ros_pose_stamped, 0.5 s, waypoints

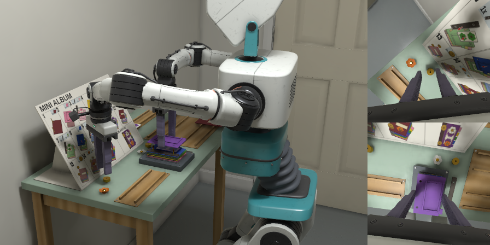R 359 -18 75, 1 -1 -100, -8 -100 1, 77. L 492 207 44, 0 0 -100, 82 -58 0, 41. Base. Camera -188 1409 728, 30 -88 -36, -95 -32 0
right_pose: {position: {x: 0.3587, y: -0.0179, z: 0.0746}, orientation: {x: 0.999, y: -0.040, z: 0.003, w: 0.004}}
right_gripper: {position: 0.0773}
left_pose: {position: {x: 0.4918, y: 0.2072, z: 0.0445}, orientation: {x: 0.889, y: 0.459, z: -0.001, w: 0.001}}
left_gripper: {position: 0.0412}
base: {forward: 0.0000, left: 0.0000, turn_left: 0.000}

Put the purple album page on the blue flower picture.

right_pose: {position: {x: 0.3581, y: -0.0160, z: 0.0686}, orientation: {x: 0.999, y: -0.035, z: 0.002, w: 0.001}}
right_gripper: {position: 0.0734}
left_pose: {position: {x: 0.4916, y: 0.2074, z: 0.0446}, orientation: {x: 0.889, y: 0.459, z: -0.001, w: 0.001}}
base: {forward: 0.0001, left: 0.0001, turn_left: 0.000}
